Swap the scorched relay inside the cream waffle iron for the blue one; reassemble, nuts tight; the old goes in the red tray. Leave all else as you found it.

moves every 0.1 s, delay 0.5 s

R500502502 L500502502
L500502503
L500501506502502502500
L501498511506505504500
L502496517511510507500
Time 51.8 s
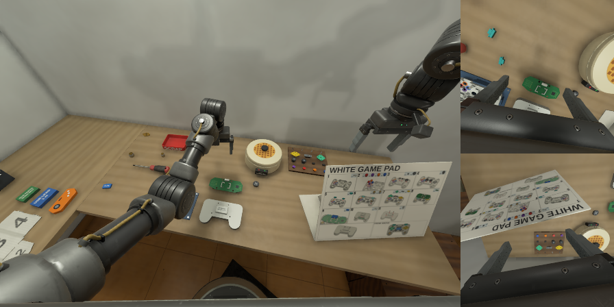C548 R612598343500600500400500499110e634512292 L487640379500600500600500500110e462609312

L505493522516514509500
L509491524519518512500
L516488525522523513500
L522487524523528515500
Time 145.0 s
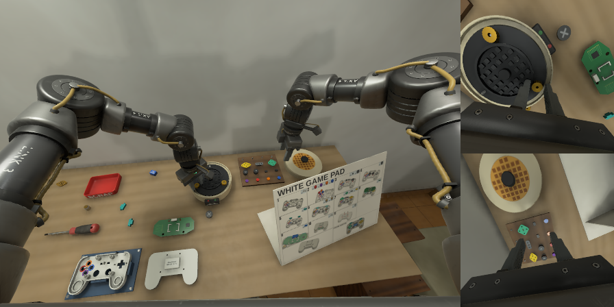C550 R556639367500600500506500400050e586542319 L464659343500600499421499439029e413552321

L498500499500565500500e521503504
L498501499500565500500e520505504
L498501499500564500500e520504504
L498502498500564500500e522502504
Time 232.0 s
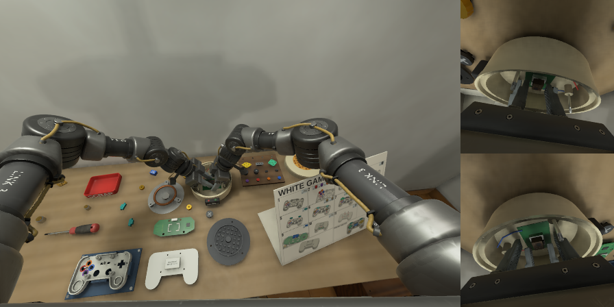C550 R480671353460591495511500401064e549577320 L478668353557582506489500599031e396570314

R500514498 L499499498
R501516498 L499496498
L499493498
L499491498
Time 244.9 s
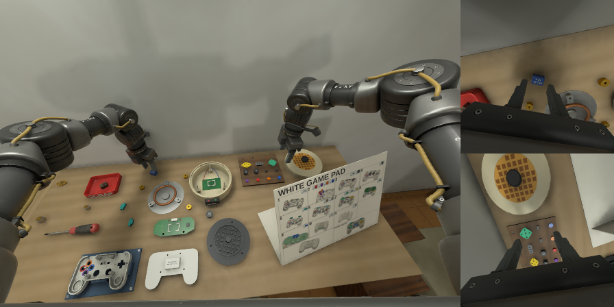C550 R559645370500600500512500401064e585545320 L406664370500600500595500468040e389571311

L499507495500500500463
hold
L499502494500499500500
hold
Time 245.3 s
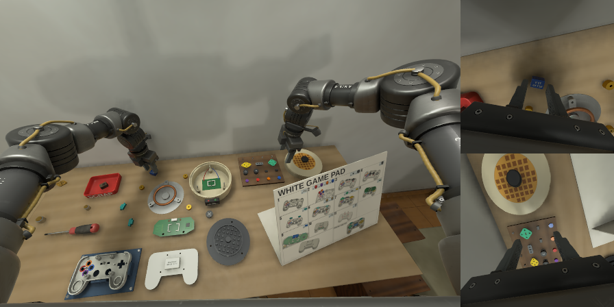C550 R559645370500600500512500401064e585545320 L406669370499600499595500468037e391574311

hold
hold
hold
hold
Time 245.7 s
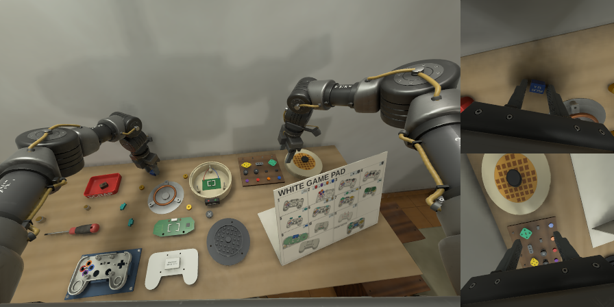C550 R559645370500600500512500401064e585545320 L406672370500600500595500467039e392576312

L499494495
L500486495
L501475495500502500500
L505469493499506500500
L515464492499517500500
L527466490500530500500e524469517
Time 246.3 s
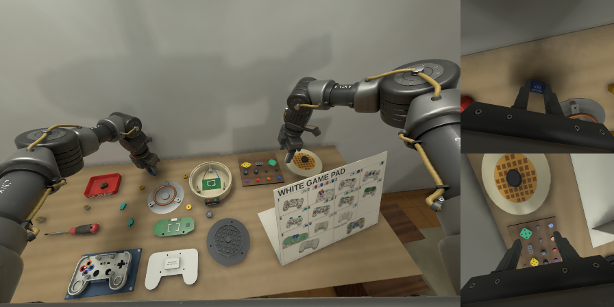C550 R559645370500600500512500401064e585545320 L406672370500600500595500468027e392576311

L537476488500541500500e531472518
L542486487500547500500e538479520
L544496487499549500500
L545499487499550500500
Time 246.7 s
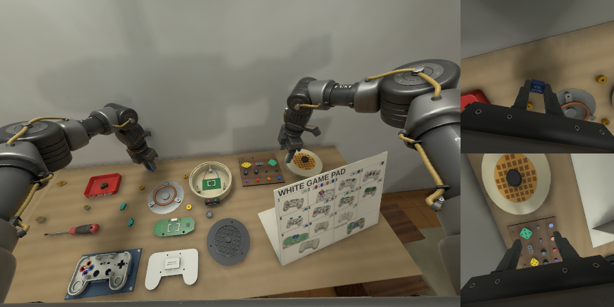C550 R559645370500600500512500401064e585545320 L408661369500600500593500463027e388571311

L544502487499550500500
L543502487500550500500
L544502486500550499500
L544501486500550499500
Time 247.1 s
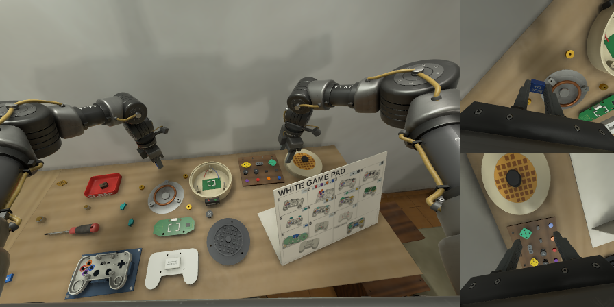C550 R559645370500600500512500401064e585545320 L423652366500600501558501419027e388560313

L544500487500549500500
L543501487500550500500
L543501487500549500500
L542502487500548500500
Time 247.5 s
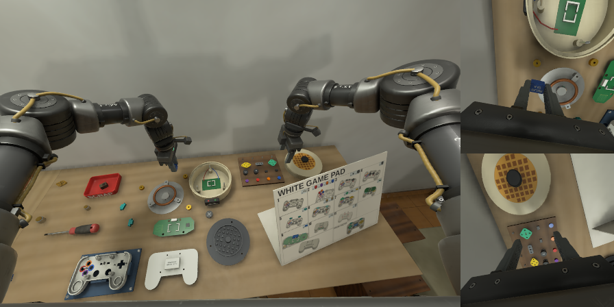C550 R559645370500600500512500401064e585545320 L441652361500600500492500400027e397557316

R498501496 L538503488500543500500
L530506490500537500500
L521513492500527500500
L513520493500518500500
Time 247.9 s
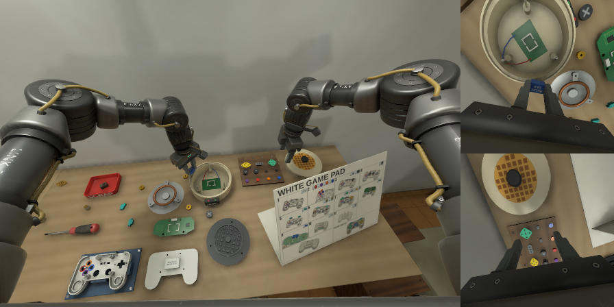C550 R558645370500600500512500401064e585545320 L459652357500600500430500428027e409554320

L505526495500509500500
L499526497e538520500
L497519498e533517499
L497510498500500500500e530512499
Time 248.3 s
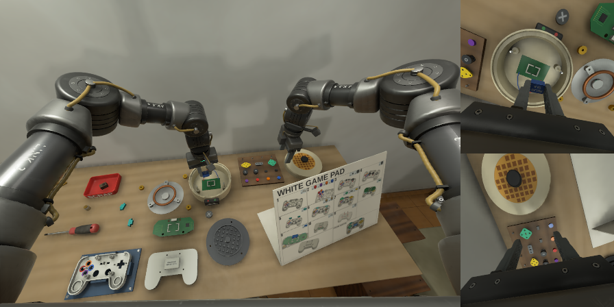C550 R558645370500600500512500401064e584545320 L474654353500600500403500477027e422552322

L497505497
hold
hold
hold
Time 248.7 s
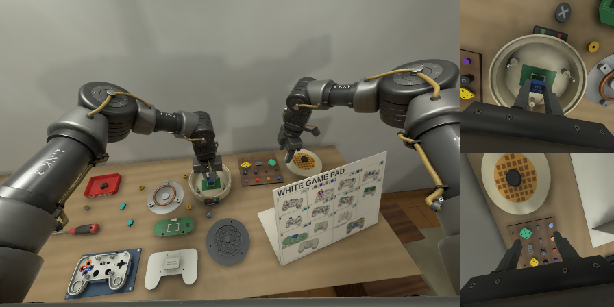C550 R558645370500600500512500401064e584545320 L477663353500600499401500489027e428556322

L497503498506500497500
L497505498512500493500
L496507498514500490500
L496507498513500491500
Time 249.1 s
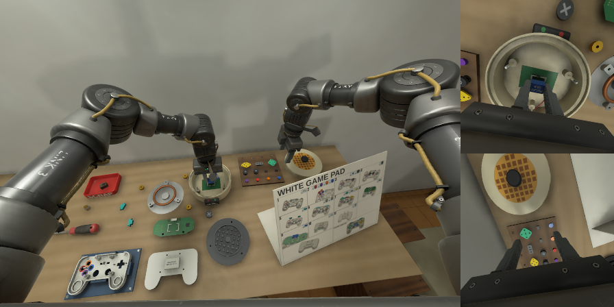C550 R558645370500600500512500401064e584545320 L477664353500600499401500489027e429558322

L497507498509500494500
L499506498
L499504497
L498502496499500501500
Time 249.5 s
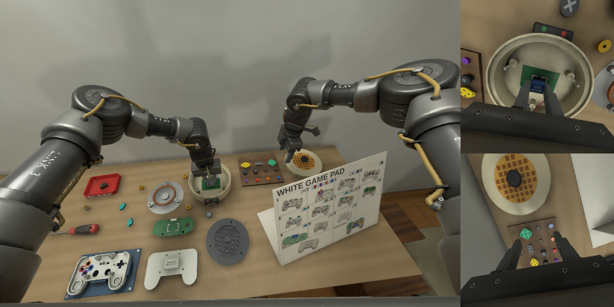C550 R558645370500600500512500401064e584545320 L477665352506599510401507489027e423558322

L497502497496500503500
L497502498492500505500
L498503498492500506500
L498503498494500504500
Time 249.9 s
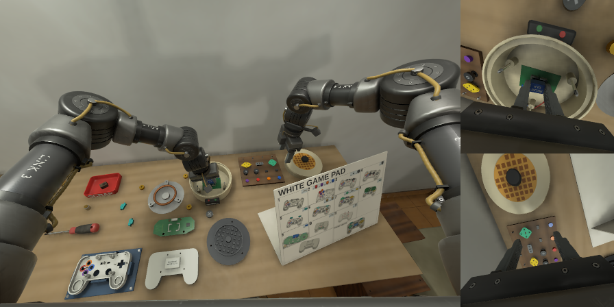C550 R559645370500600500512500401064e585545320 L478667353514597520402516490027e417561322

hold
hold
hold
L497506498498500502500
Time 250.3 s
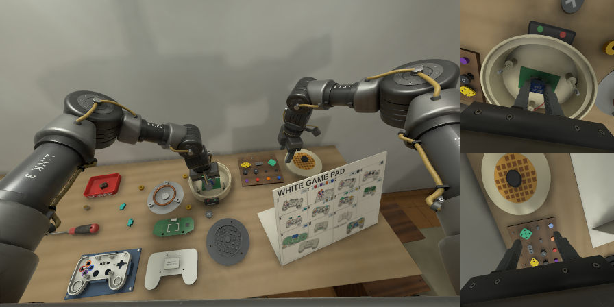C550 R558645370500600500512500401064e584545320 L477668352509599513401510489027e419561322

L497508498497500502500
L497510497498500502500
L497512498498500501500
L497514498497500502500
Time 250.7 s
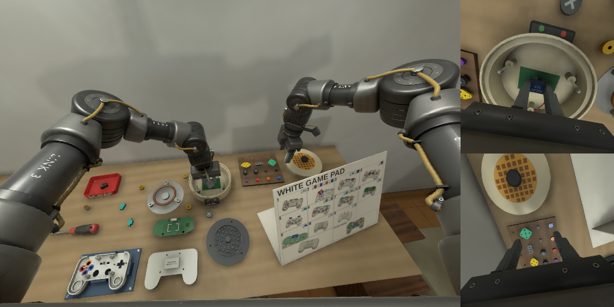C550 R558645370500600500512500401064e584545320 L477668352506599509401507489027e422561322

L497514498497500502500
L497513497496501503500
L497514497495501503500
hold
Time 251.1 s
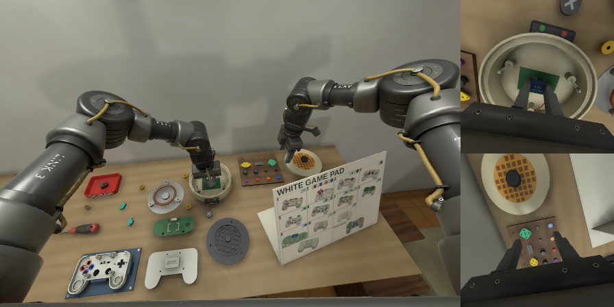C549 R558645371500600500512500401064e584545321 L477668353504600507401505489027e424561323

L496514497
hold
hold
L496510497
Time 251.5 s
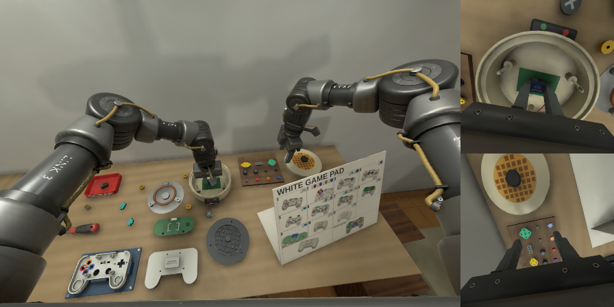C549 R558645371500600500512500401064e584545321 L477669354500600503401501489027e428562323

L496507497
L497504497
L497501497
L497500497
hold
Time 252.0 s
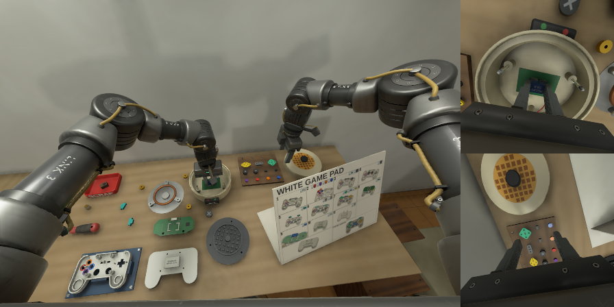C549 R558645371500600500512500401064e583545322 L477669354500600501401500489027e430563324

hold
hold
L497499498
hold
